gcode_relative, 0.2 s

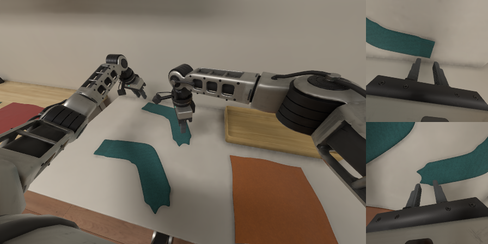R 459 104 88, 0 0 -100, 90 44 0, 31. L 633 375 92, 38 -7 -92, 17 99 0, 31. Base. Camera 120 19 449, 70 17 -69, 23 -97 0

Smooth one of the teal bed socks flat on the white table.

T2 G91 G1 X8.5 Y-4.7 Z0.1 A0.0 B-0.4 C-0.1 S31.1
